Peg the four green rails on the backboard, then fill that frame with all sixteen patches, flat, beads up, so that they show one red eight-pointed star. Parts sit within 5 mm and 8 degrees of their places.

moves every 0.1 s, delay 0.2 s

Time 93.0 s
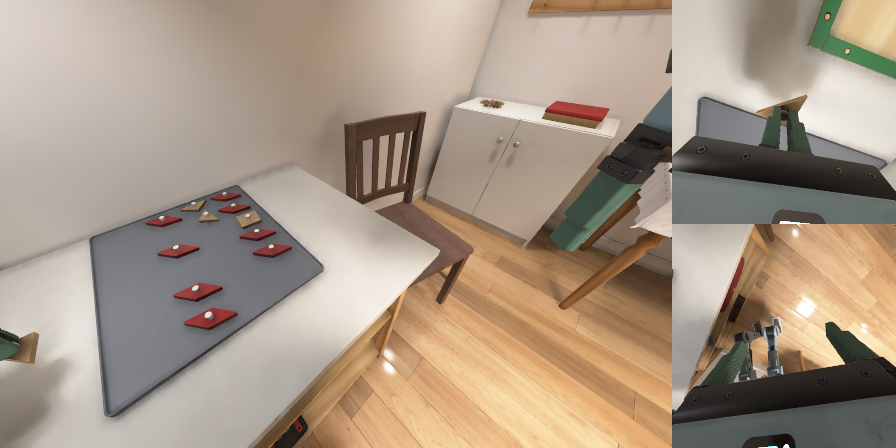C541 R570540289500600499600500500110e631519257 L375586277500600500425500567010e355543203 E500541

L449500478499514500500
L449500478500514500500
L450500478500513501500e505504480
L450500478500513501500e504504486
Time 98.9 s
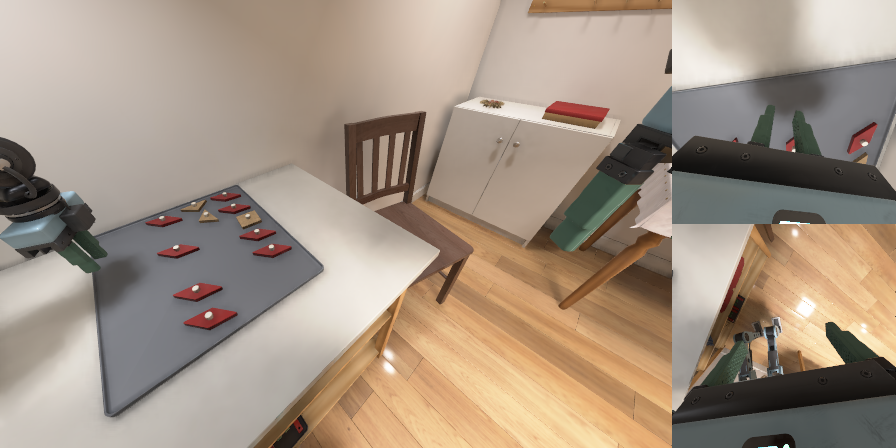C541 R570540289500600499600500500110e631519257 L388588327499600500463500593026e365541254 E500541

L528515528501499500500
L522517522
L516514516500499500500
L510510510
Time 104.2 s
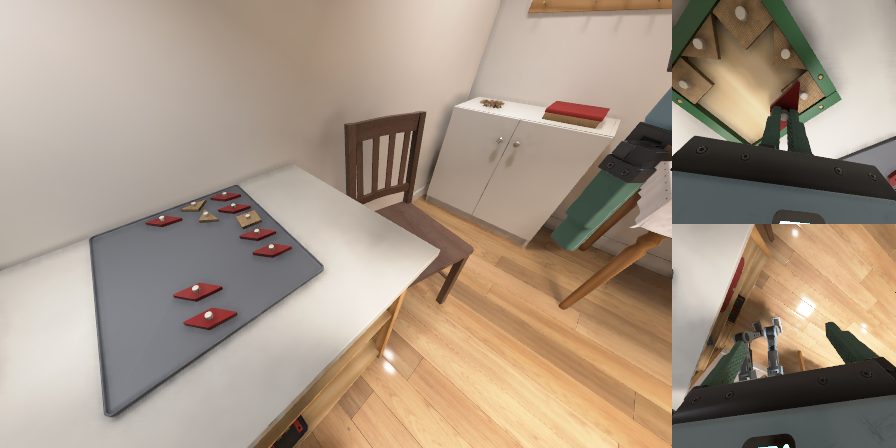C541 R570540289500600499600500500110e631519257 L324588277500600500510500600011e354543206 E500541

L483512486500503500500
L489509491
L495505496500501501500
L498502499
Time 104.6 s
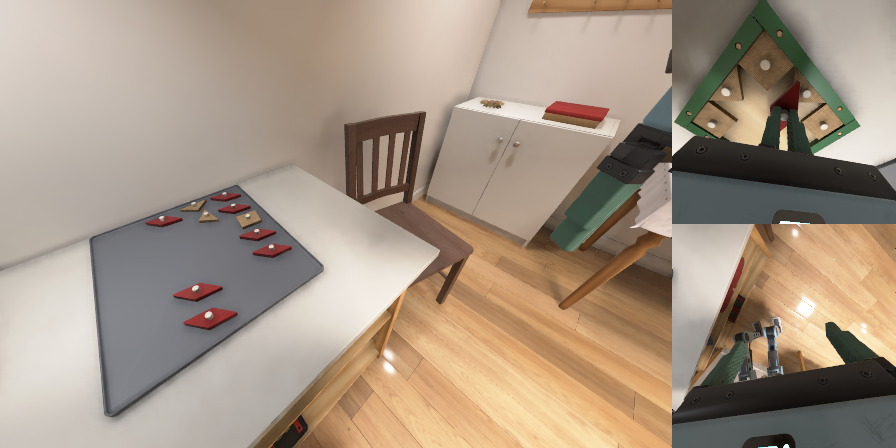C541 R570540289500600499600500500110e631519257 L315593269500600500516500599011e355543203 E500541

hold
hold
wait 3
L500502500
L500504500
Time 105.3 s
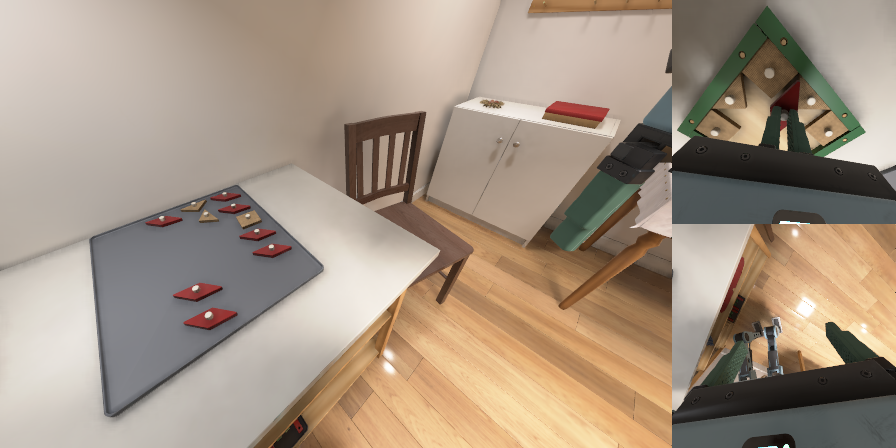C541 R570540289500600499600500500110e631519257 L314594268499600500517500599011e355543203 E500541

L501505500
L501506500
L500506500
L499505500
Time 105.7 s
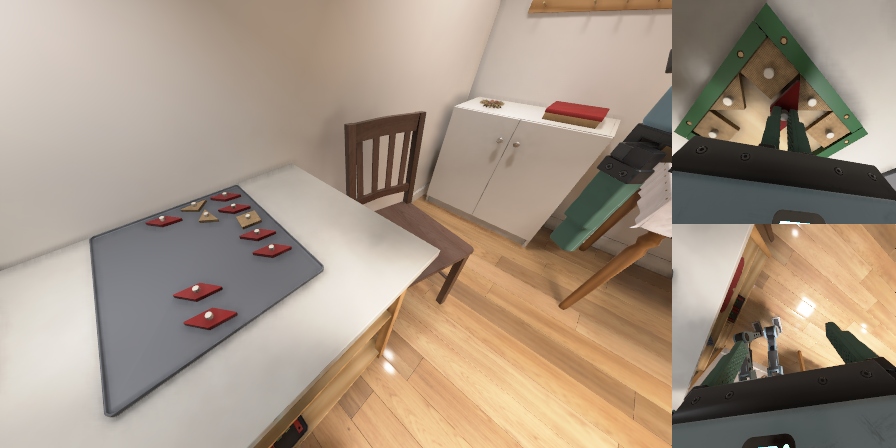C541 R570540289500600499600500500110e631519257 L314596268499600500517500599011e355543202 E500541

L500505500
L499505500
L497505501
L497504501
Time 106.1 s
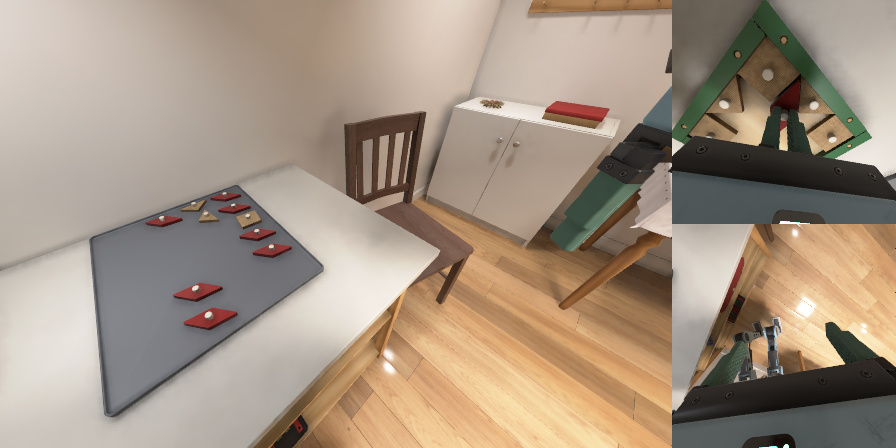C541 R570540289500600499600500500110e631519257 L313598268499600500517500599011e355543203 E500541

L499503501
hold
hold
L500500500500500500516
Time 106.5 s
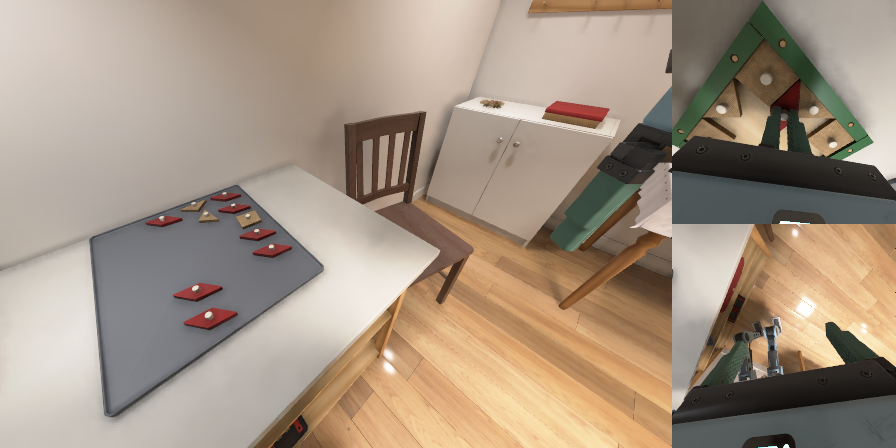C541 R570540289500600499600500500110e631519257 L313599268499600500517501599011e354543203 E500541

hold
hold
hold
hold
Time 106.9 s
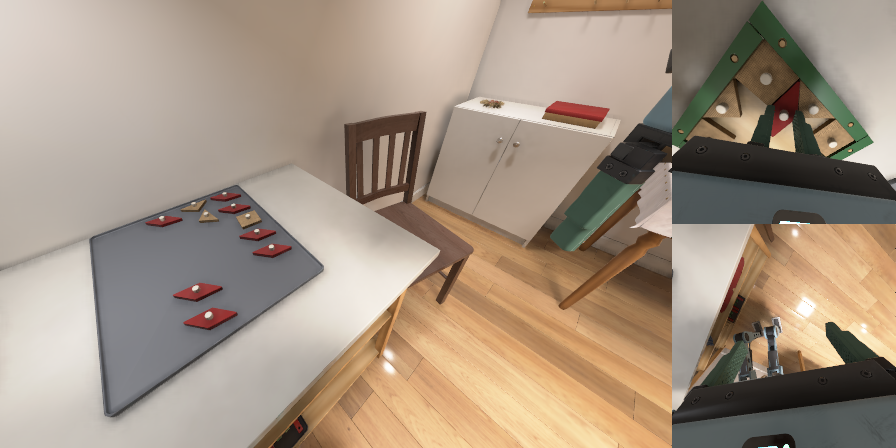C541 R570540289500600499600500500110e631519257 L313599268499600500517501599027e355543203 E500541

L500498500
L501494500
L506485501
L515475503
L528475507e500503495
L541482510
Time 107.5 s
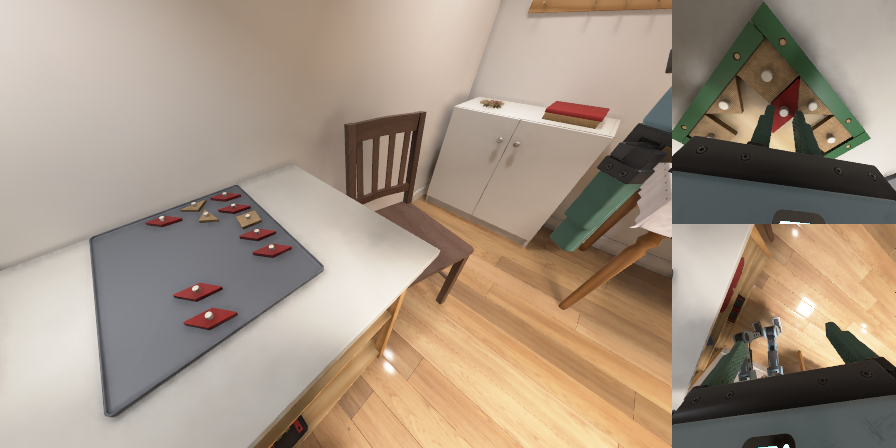C541 R570540289500600499600500500110e631519257 L316593269499600500517500599027e355543202 E501541

L549491512
L553497512
L555500513
L554500513e498503506
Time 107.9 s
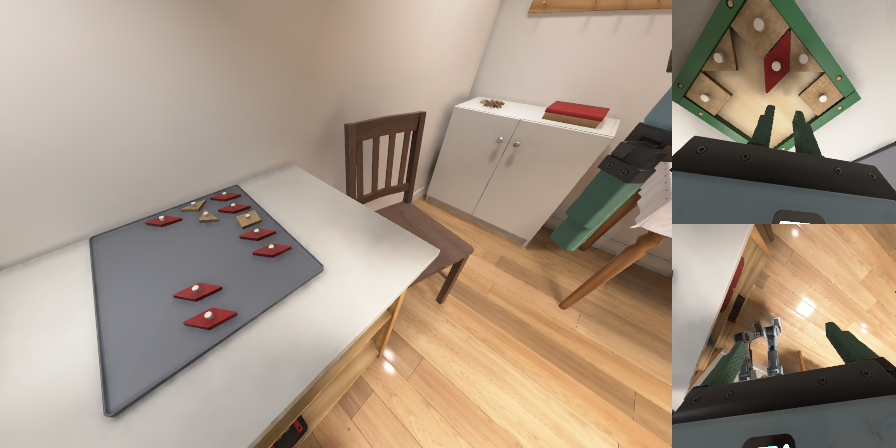C541 R570540289500600499600500500110e631519257 L336588274499600500517500599027e355543200 E500541

L554500514
L554500514500500499500
L554501513
L555501513
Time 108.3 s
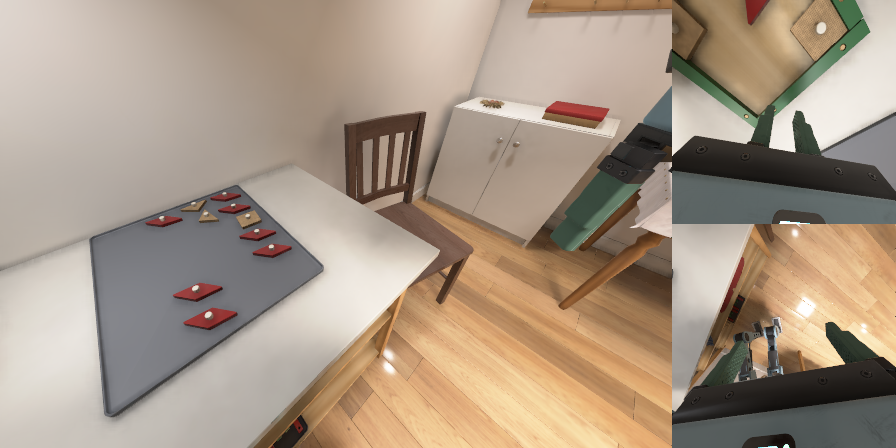C541 R570540289500600499600500500110e631519257 L356588279499600500517500599027e355544204 E501541

L555500513
L553500513
L553500513
L554500513
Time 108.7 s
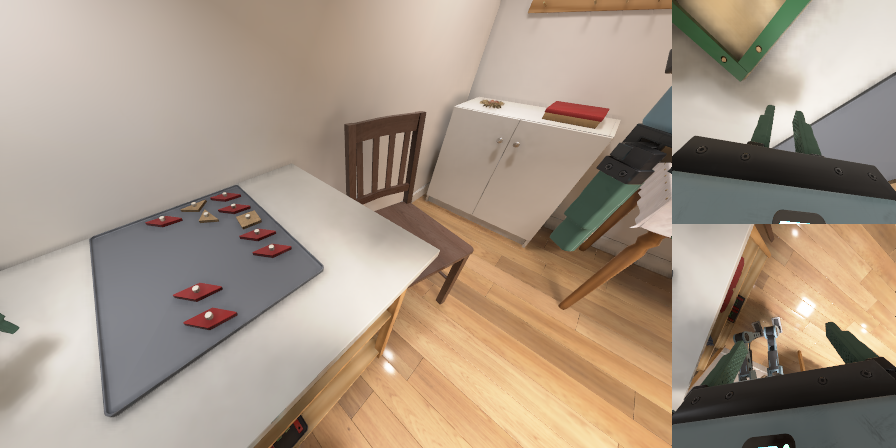C541 R570540289500600499600500500110e631519257 L379588285499600500517500599027e354542215 E500541

L554500514
L553500513e508496545
L554500513e511495546
L554500513e516493549
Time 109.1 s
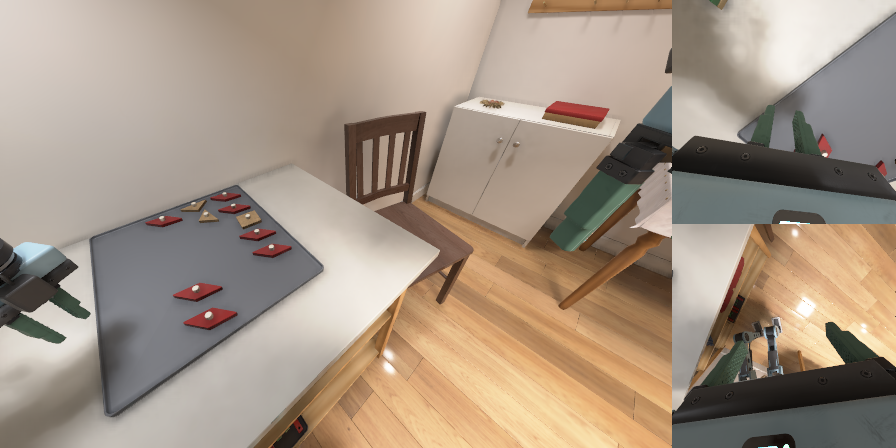C541 R570540289500600499600500500110e631519257 L405588292499600500517500599027e356542233 E500541

L552504513
L549507512
L543512511
L535516509
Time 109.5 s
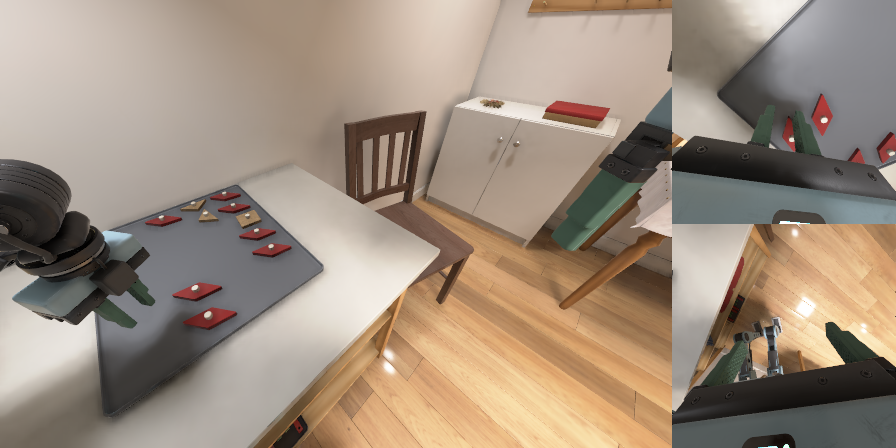C541 R570539289500600499600500500110e630518257 L425588296499600500517500599027e364539254 E500541

L526516507
L518512504
L510507502
L504504501
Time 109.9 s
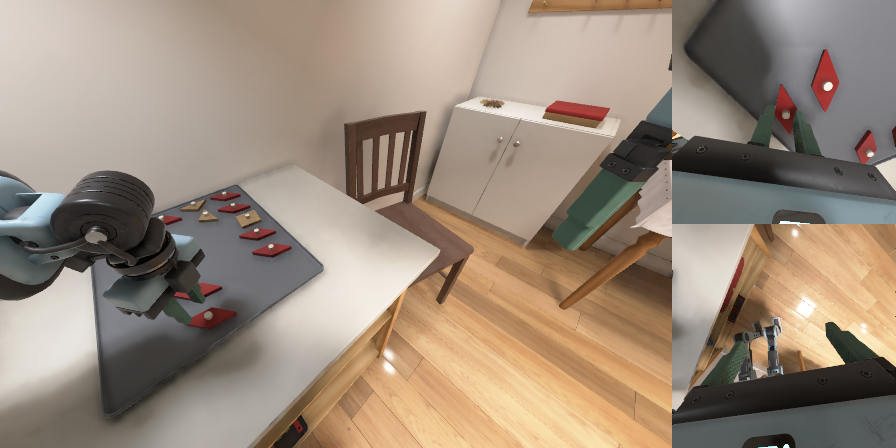C541 R570539289500600499600500500110e630518257 L440595300499600500517500599027e372541265 E500541

hold
hold
L500500500
hold
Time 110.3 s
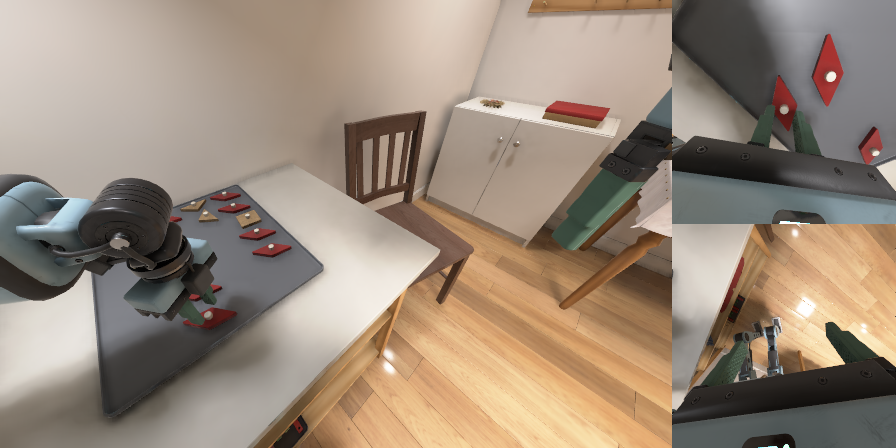C541 R570539289500600499600500500110e630518257 L441596300500600500517500599027e372542266 E500541

hold
L500503500
L500507500
L500510501
L500510500
L500507500
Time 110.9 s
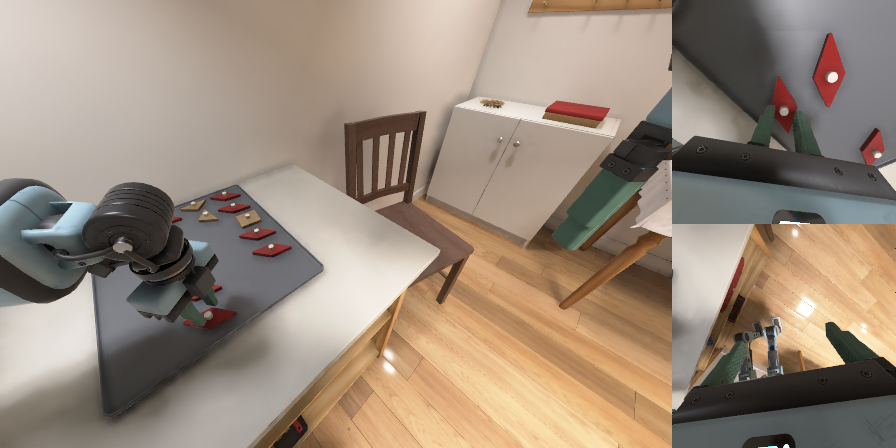C541 R570539289500600499600500500110e630519257 L441599301500600500517500599027e372543266 E500541

L500504500
hold
hold
L500500500500500499473
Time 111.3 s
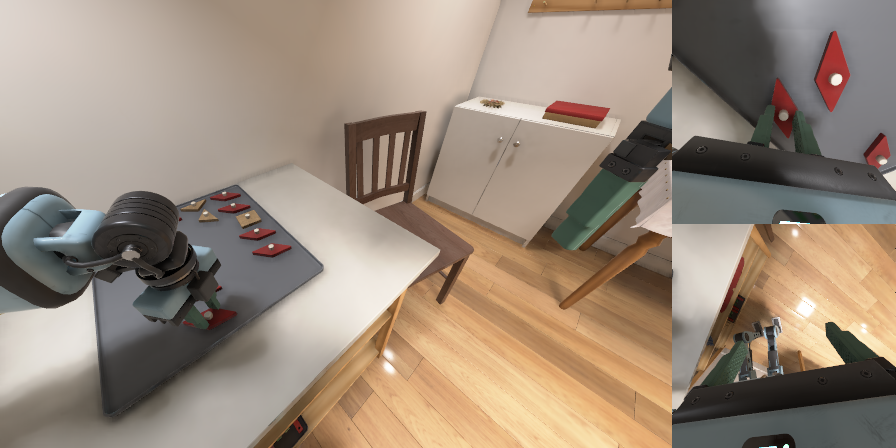C541 R570539289500600499600500500110e630519257 L441601301499600500517500599027e372544266 E500541

hold
L499500500500500500500
hold
L500500500
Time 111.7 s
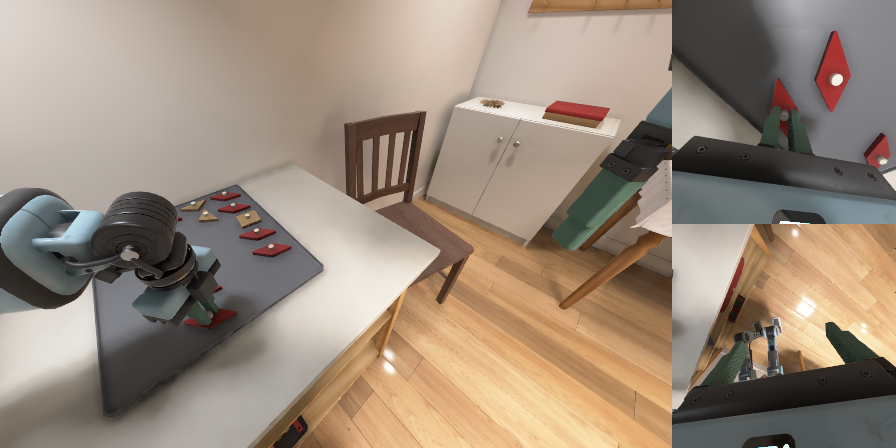C541 R570539289500600499600500500110e631519257 L441601301500600500517500599011e372544265 E501541

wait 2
L500496500
L498490499
L490479497
L480471494500499500500e487486482
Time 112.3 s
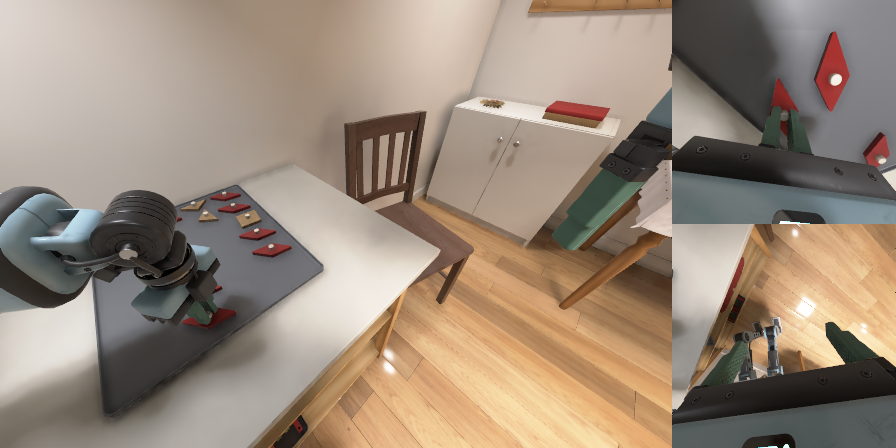C541 R570539289500600499600500500110e630518257 L440598300500600500517500599011e372543265 E501541

L467471489500498500500e479487469
L456478485500498500500e476493459
L450488483499498500500e475500452
L447495483499497500500
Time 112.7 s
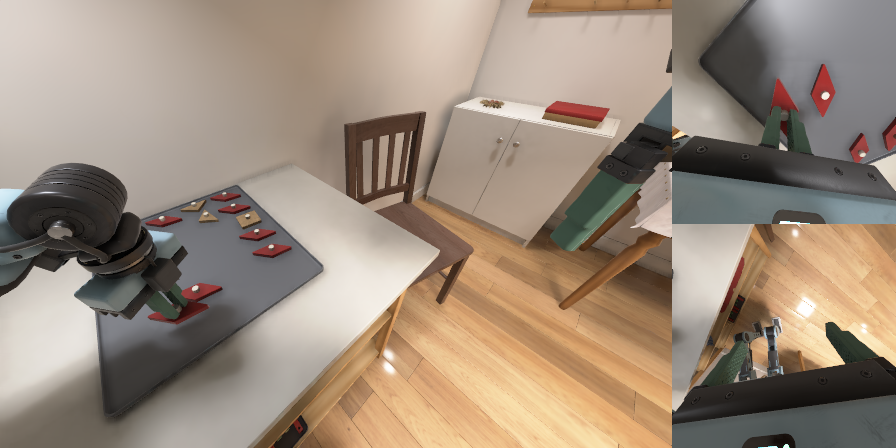C541 R570540289500600499600500500110e631519257 L425587295500600501514499599011e364539253 E500541

L447500483500497500500
L447501483500498501500
L447500483500498501500
L446500483500497500500
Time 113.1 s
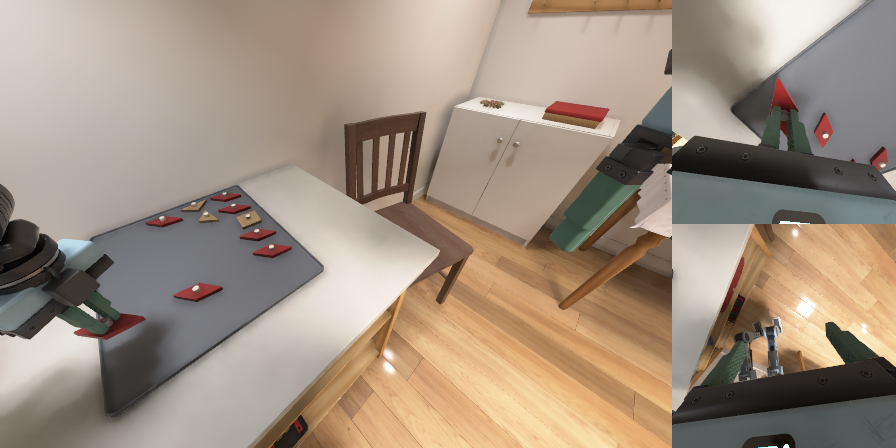C541 R570540289500600499600500500110e631519257 L405587289500600500511500599011e356541230 E500541

L447500482500497500500
L447500483500497501500e499504459
L447500483500498501500e501505464
L446500483499498500500e502506468
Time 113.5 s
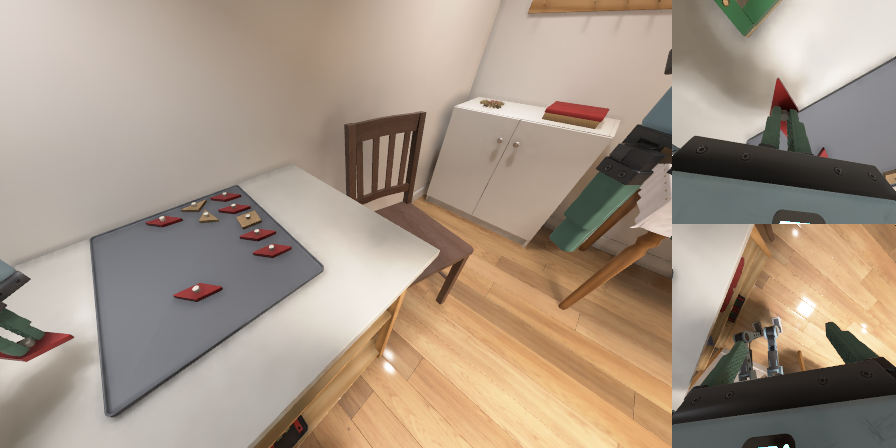C541 R570540289500600499600500500110e631519257 L379587280500600500506500600011e354542210 E500541

L446500483500497500500e504503472
L447500483500497501500e503504477
L447500482500497501500
L447500483
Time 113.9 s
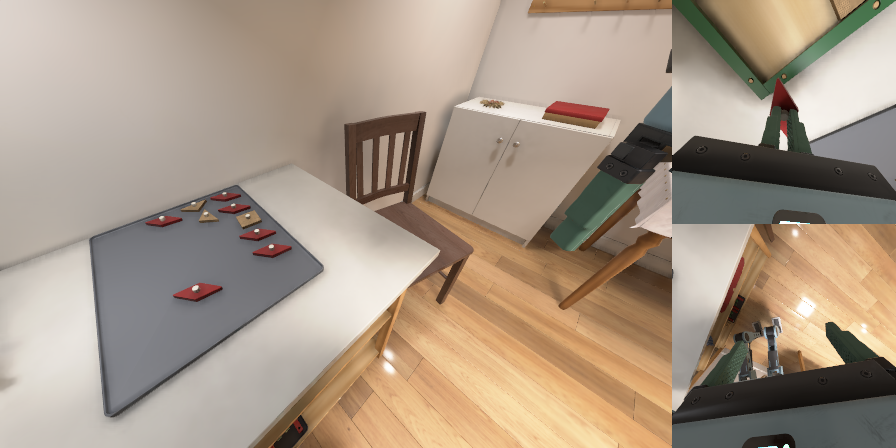C541 R570540289500600499600500500110e631519257 L356587272500600500502500600011e356545197 E500541

L447500483500498500500
L447500483500497500500e501502495
L449502484500497501500
L452505485500498501500
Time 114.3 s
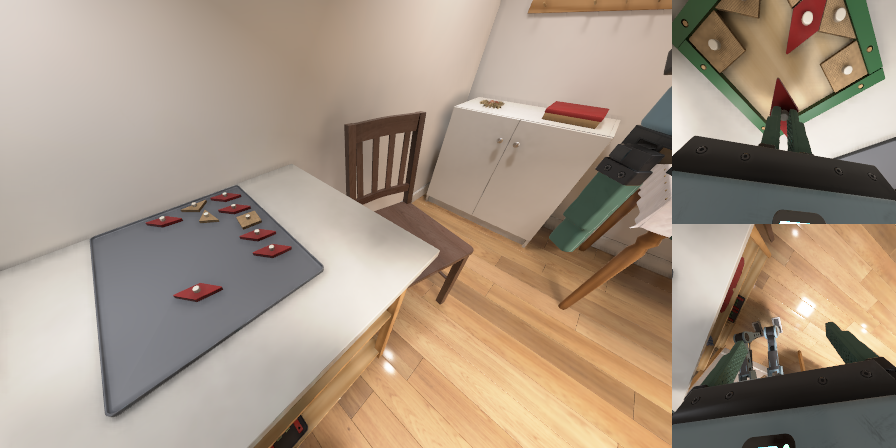C541 R570540289500600499600500500110e631519257 L333587264501600500499500600011e357545192 E500541

L459510488500498501500
L468513490
L477512494500499501500
L485510496
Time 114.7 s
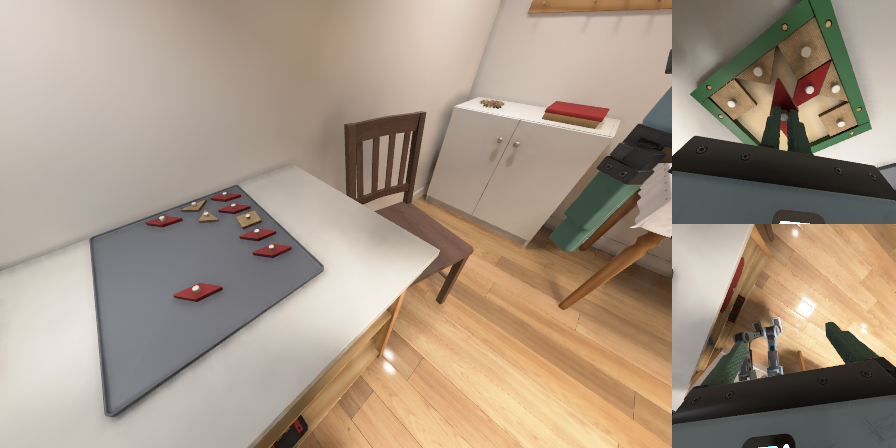C541 R570540289500600499600500500110e631519257 L317592259501600500496500600011e356544193 E500541

L493506498
L498503499
hold
hold
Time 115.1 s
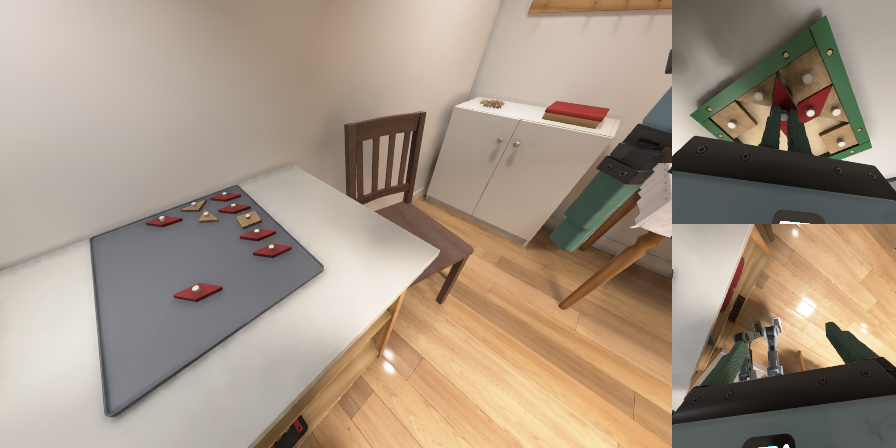C541 R570540289500600499600500500110e631519257 L314594258500600500496500600011e356544194 E500541

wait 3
L500501501
L500503501
L500505500e499505501
L500506500e500505500
L500506500
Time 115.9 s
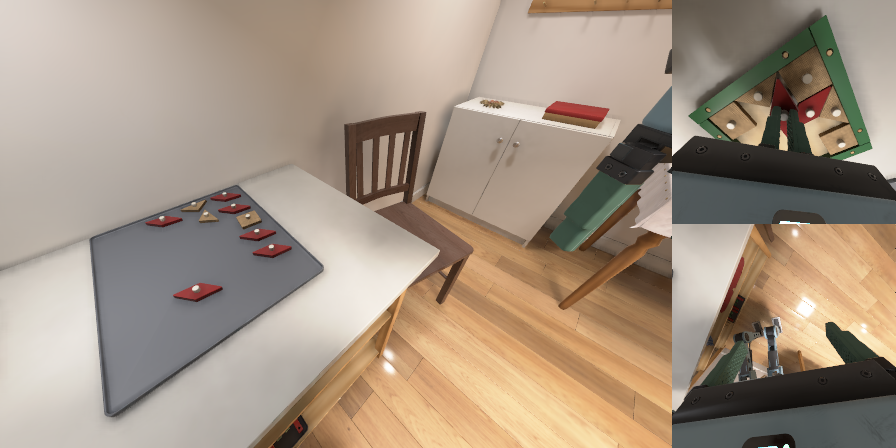C541 R570540289500600499600500500110e631519257 L314595258500600500496500600011e356545194 E500541

L501506500
L501506500
L499506500500499500500
L498505499
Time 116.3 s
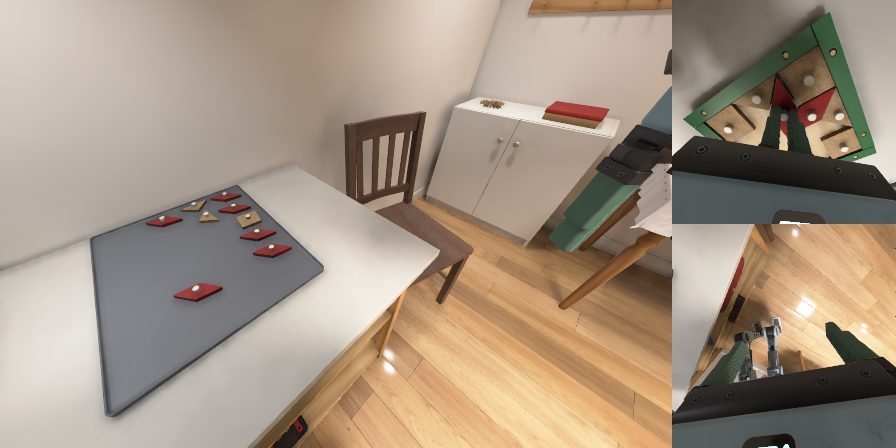C541 R570540289500600499600500500110e631519257 L314598258500600500496500600011e356545194 E500541

L498503499
L499502499
hold
hold
